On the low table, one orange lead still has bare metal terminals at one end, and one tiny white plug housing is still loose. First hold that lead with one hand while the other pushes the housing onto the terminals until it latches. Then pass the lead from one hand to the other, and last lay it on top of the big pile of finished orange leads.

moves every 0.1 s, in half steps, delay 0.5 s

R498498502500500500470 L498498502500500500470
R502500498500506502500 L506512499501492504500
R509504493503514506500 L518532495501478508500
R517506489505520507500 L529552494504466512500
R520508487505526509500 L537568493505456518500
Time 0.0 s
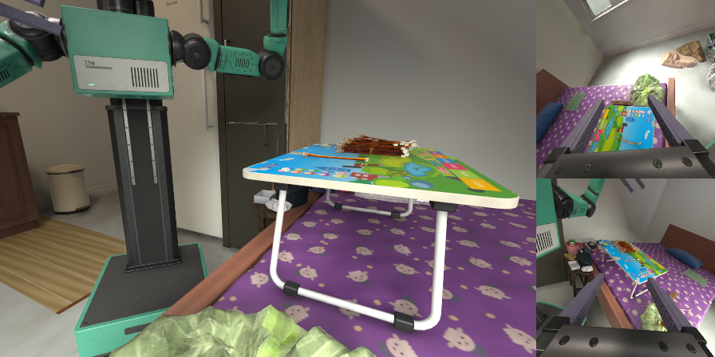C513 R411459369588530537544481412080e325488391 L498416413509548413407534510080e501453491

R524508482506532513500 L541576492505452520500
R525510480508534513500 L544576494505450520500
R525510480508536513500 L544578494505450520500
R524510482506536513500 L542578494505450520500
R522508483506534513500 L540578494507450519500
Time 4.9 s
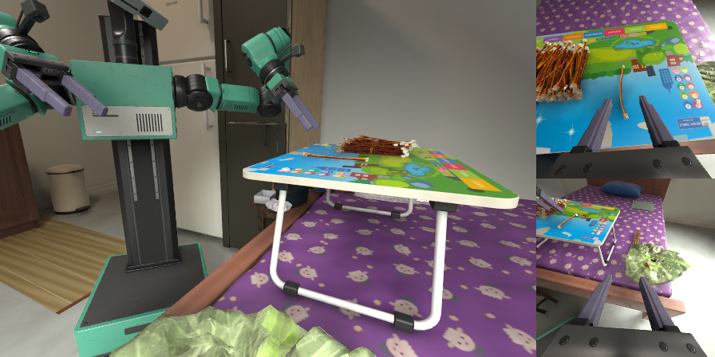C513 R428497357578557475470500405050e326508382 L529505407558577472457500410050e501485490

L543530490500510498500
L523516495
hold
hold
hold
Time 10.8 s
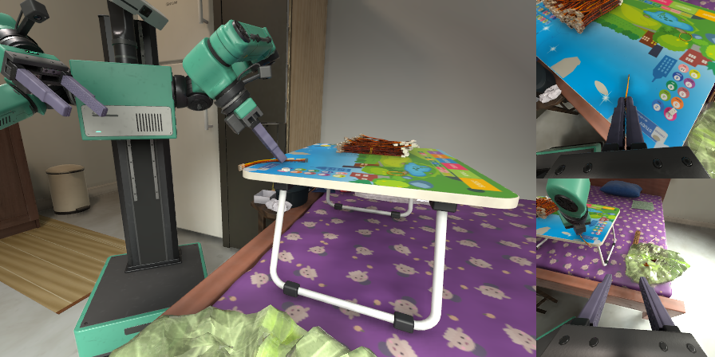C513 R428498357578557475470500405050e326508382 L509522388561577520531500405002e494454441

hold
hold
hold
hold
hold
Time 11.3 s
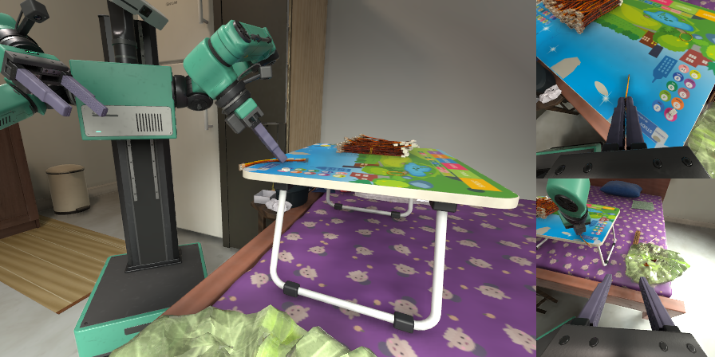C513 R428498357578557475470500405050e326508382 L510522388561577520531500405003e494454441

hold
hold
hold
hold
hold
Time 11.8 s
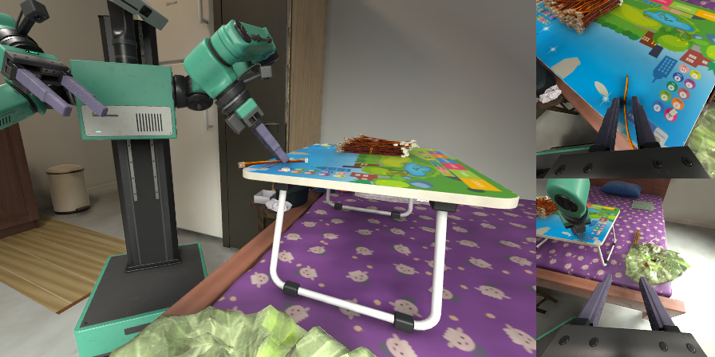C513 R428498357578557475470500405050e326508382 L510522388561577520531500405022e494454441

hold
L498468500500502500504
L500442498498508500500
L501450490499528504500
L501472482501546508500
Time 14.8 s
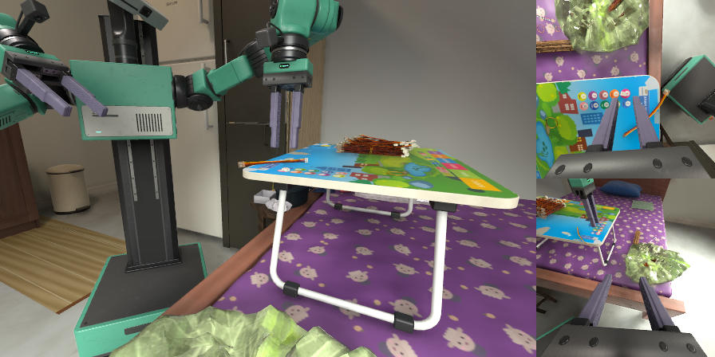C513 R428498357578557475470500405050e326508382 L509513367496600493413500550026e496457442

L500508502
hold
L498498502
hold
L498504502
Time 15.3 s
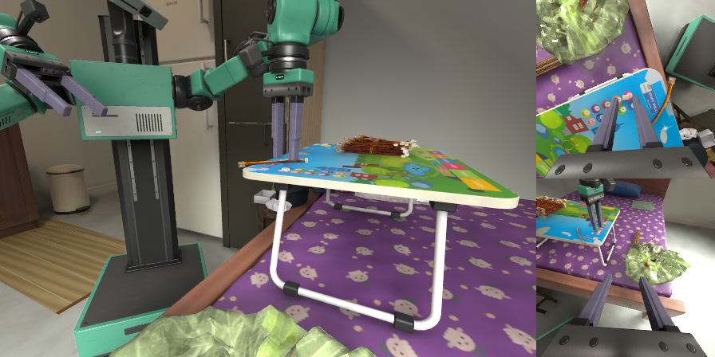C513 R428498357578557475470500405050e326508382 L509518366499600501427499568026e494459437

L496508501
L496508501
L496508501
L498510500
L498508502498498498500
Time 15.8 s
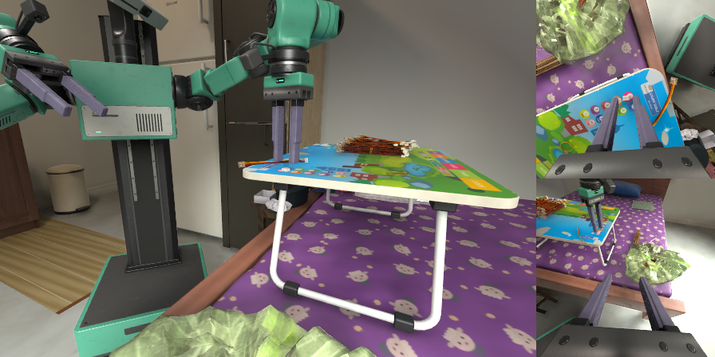C513 R428498357578557475470500405050e326508382 L509519366499600500427499568026e494459437

L498506502
L498504502500500500500
L498504500
L498506500
L498508500
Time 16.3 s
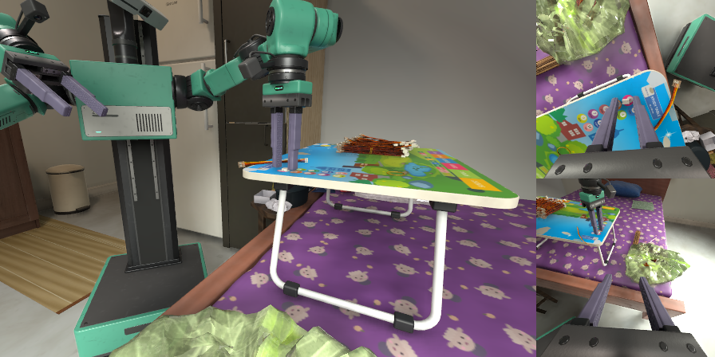C513 R428498357578557475470500405050e326508382 L509522366500600500427500568026e494460436

L500500500
hold
hold
L498500502
hold
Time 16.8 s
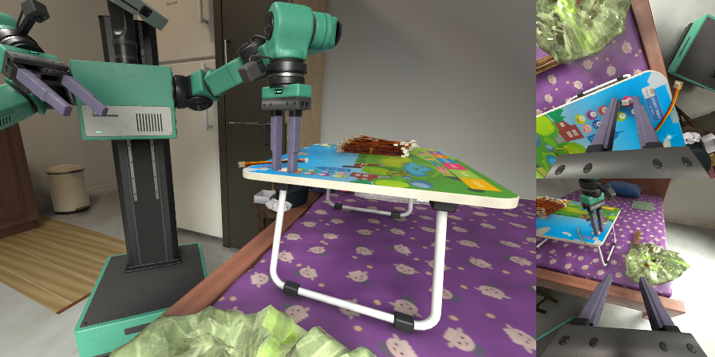C513 R428497357578557475470500405050e326508382 L509523366500600500426500567025e495460437

hold
L498500500500500500474
hold
hold
hold
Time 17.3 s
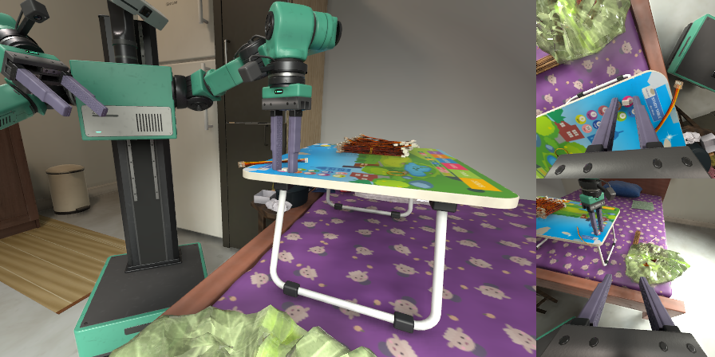C513 R428498357578557475470500405050e326508382 L509523366500600500426500568026e495460437

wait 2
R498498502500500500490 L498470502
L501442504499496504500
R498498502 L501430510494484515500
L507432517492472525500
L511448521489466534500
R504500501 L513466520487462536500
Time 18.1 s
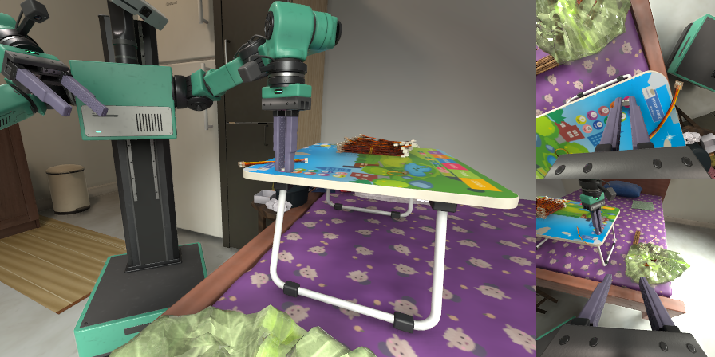C513 R428498357578557475470500405050e326508382 L509523366500600500426500568012e494459437

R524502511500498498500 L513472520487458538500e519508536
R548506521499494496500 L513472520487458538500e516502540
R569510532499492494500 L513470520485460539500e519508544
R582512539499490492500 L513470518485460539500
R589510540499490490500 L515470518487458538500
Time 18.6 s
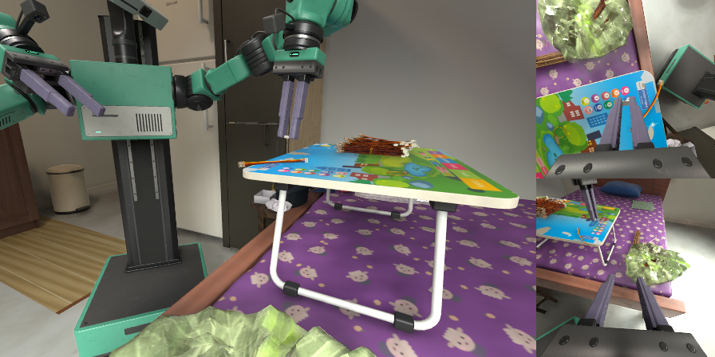C513 R428498357578557475470500405040e326508382 L511507369480597490414487550013e497459443

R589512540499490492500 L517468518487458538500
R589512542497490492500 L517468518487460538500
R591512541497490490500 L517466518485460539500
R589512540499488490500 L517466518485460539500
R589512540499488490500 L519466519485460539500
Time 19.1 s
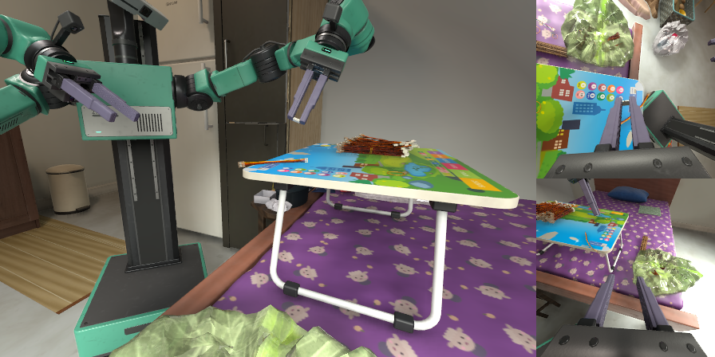C513 R443500363582554480476501403040e337511380 L515500374457584468410462521013e501461453

R589512542499490490500 L521466519487460538500
R589512542499490492500 L521466519487460538500
R589512540499490492500e569504526 L521466519485460539500
R589514540499490490500 L523466519485460539500
R588516536499490490500 L525468519487460536500
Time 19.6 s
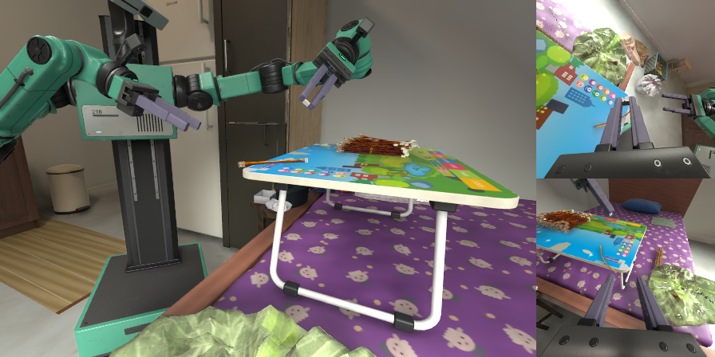C513 R468504374587548488486501401040e355514380 L520491378448560439427432495012e505469470

R585518530499492492500 L523470519489462534500
R576524521499496494500 L519474517490468530500
R564528511499498496500 L516476516490474526500
R551528503 L514482512491480522500
R540524500 L510486511494484515500
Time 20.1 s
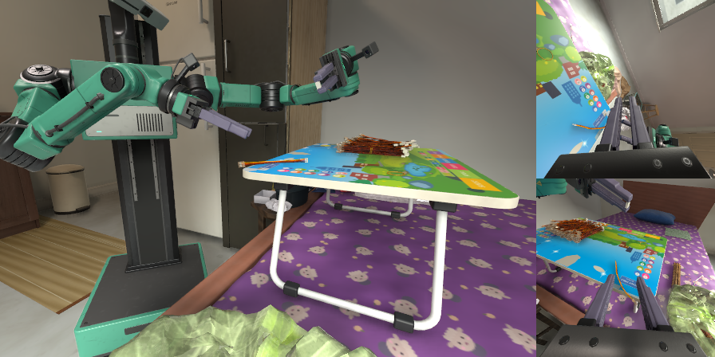C513 R496508386591540497497500400040e377513388 L528481384463530412466408483012e502486488

R522514499 L503490506497490508500
hold
hold
hold
R498498500
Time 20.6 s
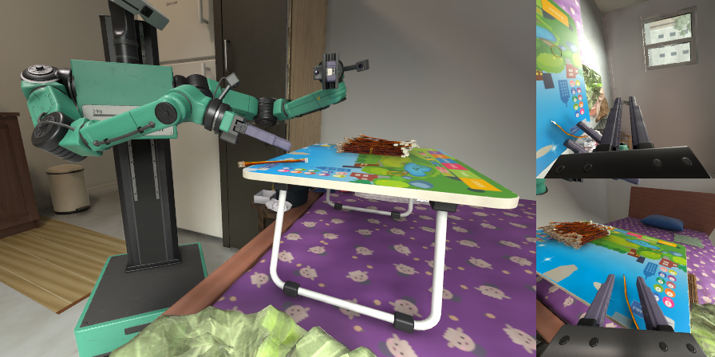C513 R514515390593538500500500400040e388510394 L533476387481515403493401486012e498494494

L498498502
R500500500
R502504502e504492497
R502506502e503490495 Le501492504
R502508500e504494499
R502508500e504496501
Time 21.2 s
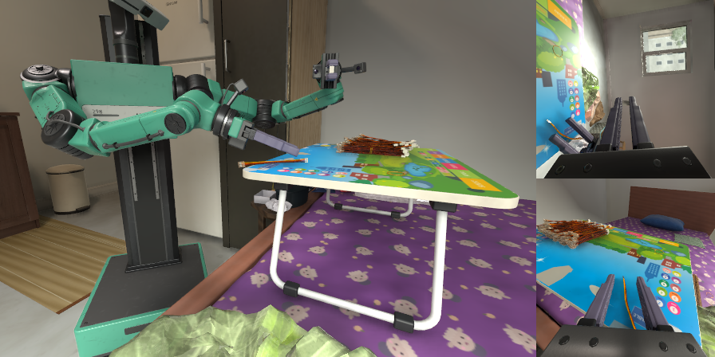C513 R517517389593537500500500400040e391509396 L534475388484513402498401487012e497496495

R500508502e506494499
R500506502
R498504500
R496506503e503494495
R496506501
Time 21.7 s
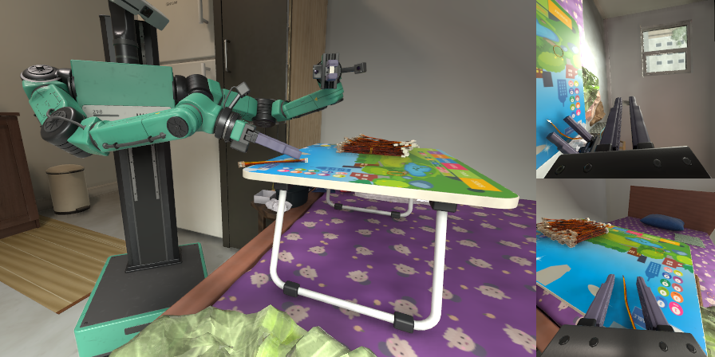C513 R518519389593537500500500400040e391508395 L534475388484514402498401487012e497495495

R498504498
R498506500
R498498502
hold
hold
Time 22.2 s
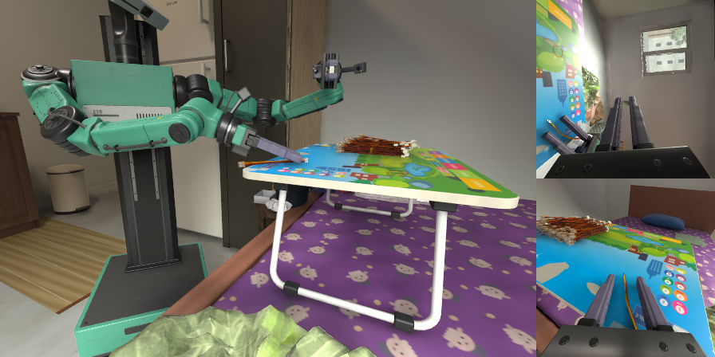C513 R519521390593537500500500400040e391507395 L534475388484513402498401487012e497495495

hold
hold
hold
R498498500500500500460
hold
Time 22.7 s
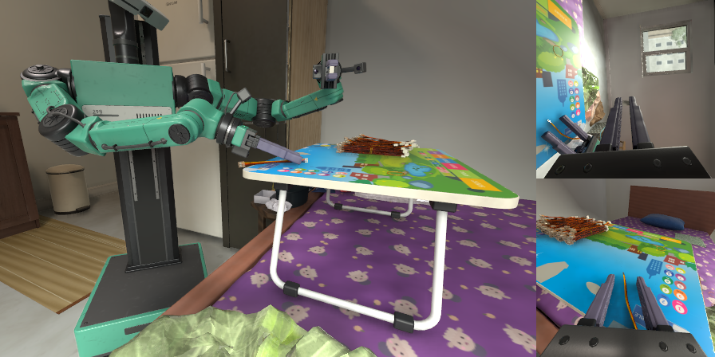C513 R519521389593537500500500400040e391507394 L534475388484513402498401487012e497495495

hold
R496498503
hold
hold
hold
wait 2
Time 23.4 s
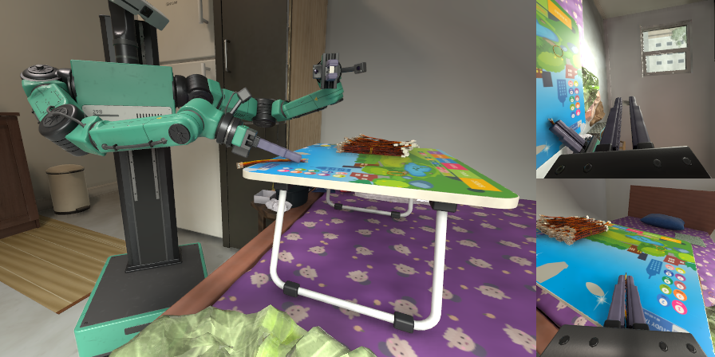C513 R519521389593537500500500400002e391507394 L534475388484513402498401487012e497495495

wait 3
R496472503 L496498501502500500500
R496446503 L494496501504500499500
R494424503500502500500 L492496501504500499500
R490412503500506500500 L492496501504500497500
R487408506500510500500 L490496501504500497500
R485406506498512500500 L486498502504500499500
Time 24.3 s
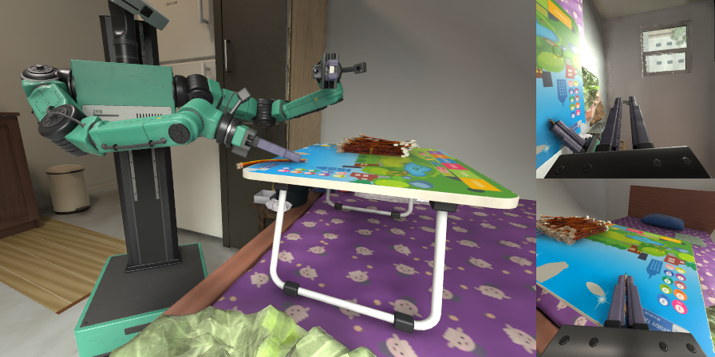C513 R519521389593537500500500400002e391507394 L534475388484514402498401487012e497495495

R485408506498512502500 L484498504
R485412508500510500500e504440489 L484496504
R485422508500510500500e501446492 L484498504
R486434504500508500500e501450496 L486498502
R491444505500506500500e502450498 L488498502e500498502
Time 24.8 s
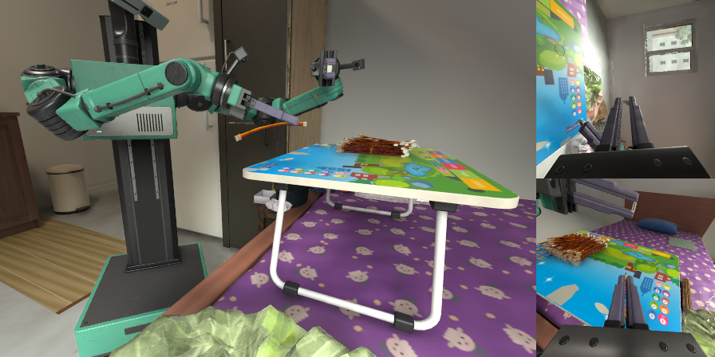C513 R517499390593537495495500400002e392497389 L533475388485518403497402483012e497494495

R492456503500506500500e502460502 L488498502e499500504
R494474503 L492498503e500504500
Le500504498
hold
hold
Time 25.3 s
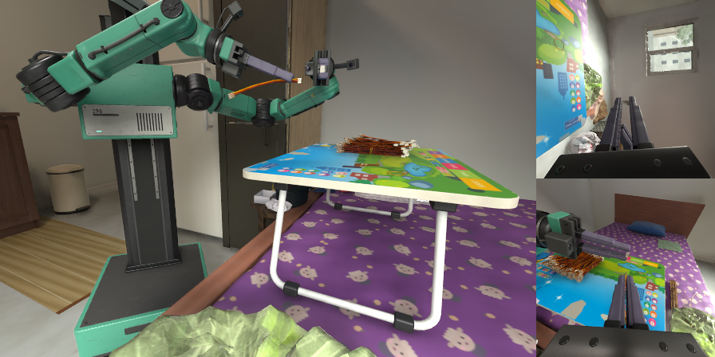C513 R513477392591538486485500401002e392480387 L529475389485518403497402482012e496495497

R496498501
hold
L496496501
hold
hold
hold
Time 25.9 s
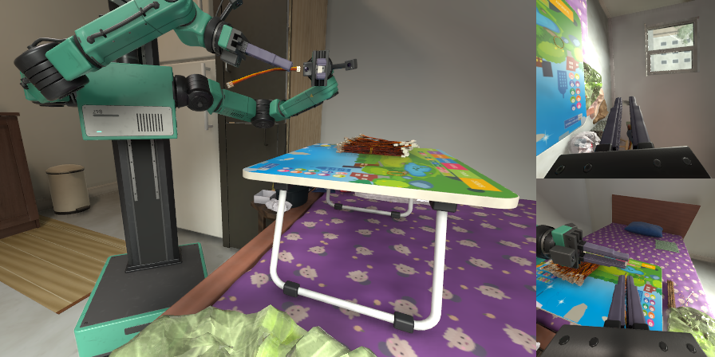C513 R513474392591538485483500401002e393477387 L528475389485518403497402482012e496495497

L482498505
L469498507
L469498507
L477498505502500502500
L486498504
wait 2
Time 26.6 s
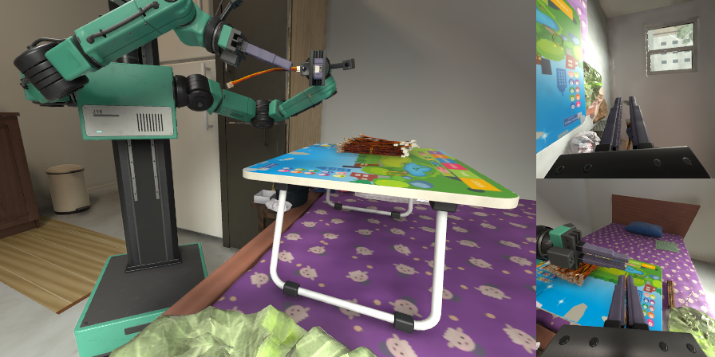C513 R513474392591538485484500401002e392477387 L526475389485518403497402482012e495496498

L494496501492500501500
L490496501484500502500
L490496501482500501500
L492496501484498500500
L492496501488500502500
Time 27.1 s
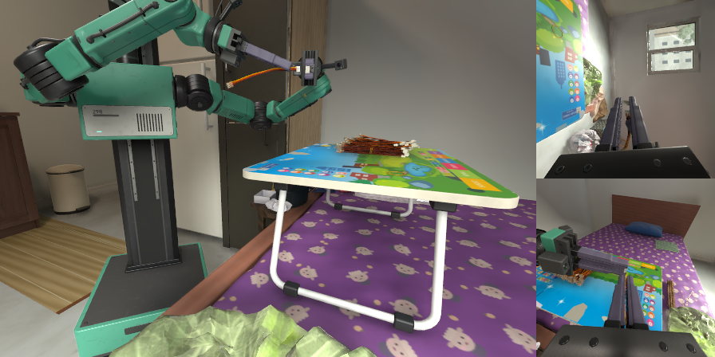C513 R513474392591538485484500401002e392477387 L522475390485519403498402481012e494497500

L492496503490500501500
hold
hold
L498498500
hold
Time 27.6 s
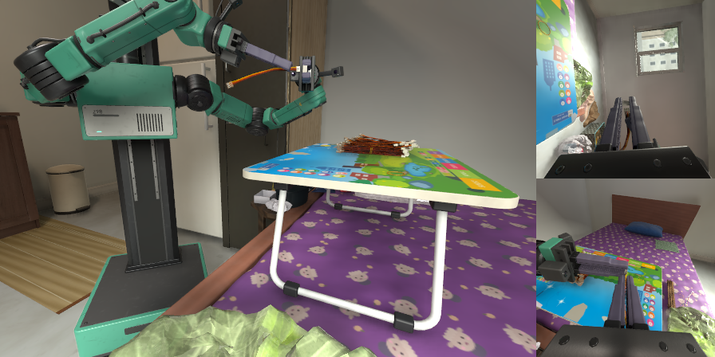C513 R513474392591538485484500401002e392477387 L520474390485505401499400495012e490504501

L498498500500500498500
L494496503499500490500
L492496503500500484500
L492496503498500488500
L492498501
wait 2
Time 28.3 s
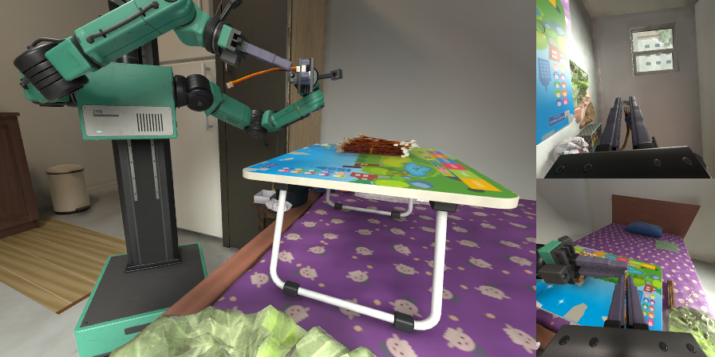C513 R513474392591538485484500401002e392477387 L520474390485503401499400497012e490505501

hold
L494496499
hold
L494498499
hold
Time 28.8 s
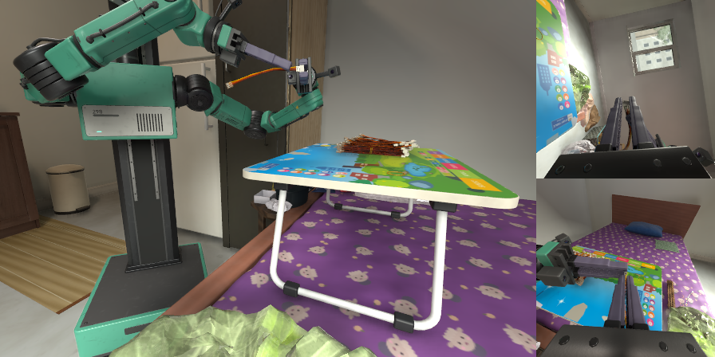C513 R513474392591538485483500401002e392477387 L519474390486503401491400498012e489506501

hold
L494496503
L495496505
L495498505
L497498505
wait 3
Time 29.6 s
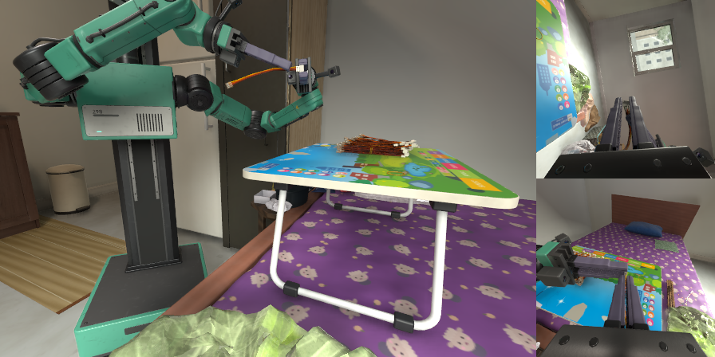C513 R513474392591538484483500401002e392477387 L519474390486503401492400498012e489506501

L494498501
L494498499
L493498497
L495498497
L495498497
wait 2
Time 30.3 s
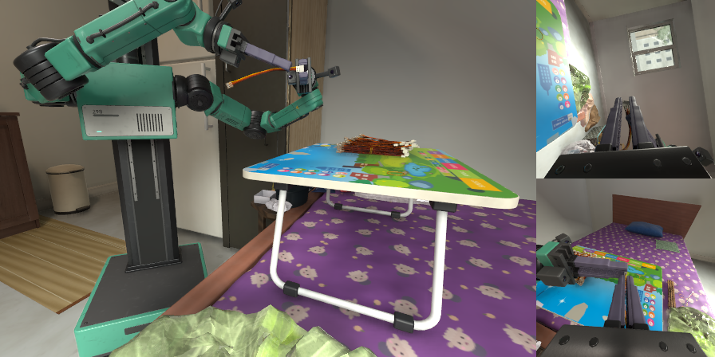C513 R513474392591538485484500401002e392477387 L519474390486503401492400498012e489506501

L494498503
L495498505
L495498507
L497498507
hold
L497498505
